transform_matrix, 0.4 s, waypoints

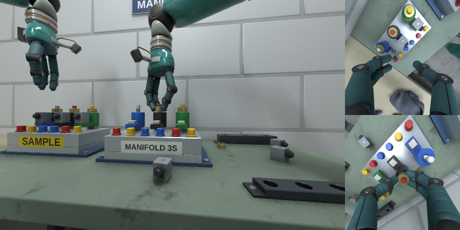R 501 77 129, 2 2 -100, 64 77 3, 16, tips 0 -16 145, 12 15 146, -12 17 146. L 462 397 194, 1 0 -100, -77 -63 -1, 45, tips 0 31 145, 12 -31 147, -12 -31 146. Base. Head 6 0. Camera 182 9 104, 99 10 0, 10 -99 0
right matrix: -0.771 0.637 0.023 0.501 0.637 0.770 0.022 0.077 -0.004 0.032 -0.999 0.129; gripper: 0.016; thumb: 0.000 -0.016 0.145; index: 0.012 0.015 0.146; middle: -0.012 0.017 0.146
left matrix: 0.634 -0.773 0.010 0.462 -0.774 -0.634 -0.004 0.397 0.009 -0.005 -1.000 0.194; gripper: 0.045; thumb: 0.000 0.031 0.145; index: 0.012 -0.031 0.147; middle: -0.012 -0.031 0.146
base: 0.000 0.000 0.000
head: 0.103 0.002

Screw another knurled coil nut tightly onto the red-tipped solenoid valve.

right matrix: 0.046 0.999 0.030 0.502 0.999 -0.045 -0.004 0.078 -0.003 0.030 -1.000 0.129; gripper: 0.001; thumb: 0.000 -0.005 0.140; index: 0.012 0.007 0.143; middle: -0.012 0.006 0.142
left matrix: 0.634 -0.773 0.010 0.463 -0.773 -0.634 -0.004 0.397 0.009 -0.005 -1.000 0.194; thumb: 0.000 0.032 0.145; middle: -0.012 -0.030 0.146
head: 0.103 0.000
